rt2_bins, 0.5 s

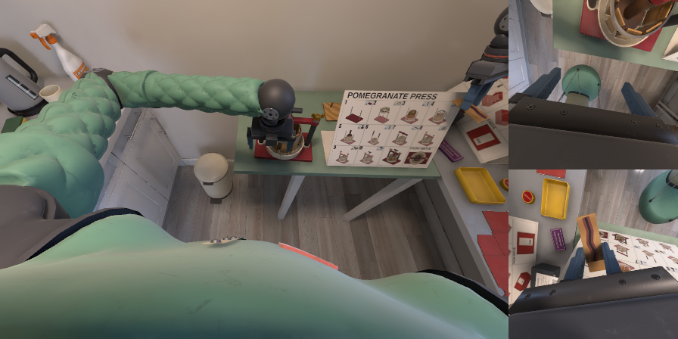R 703 -556 295, -31 -19 -93, -55 84 1, 31. L 495 29 205, 10 1 -99, 11 -99 0, 110. Base. Camera 128 8 715, 47 9 -88, 19 -98 0

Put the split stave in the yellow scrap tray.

0 94 52 79 127 128 111 206 128 128 128 128 128 128 0 128 128 128
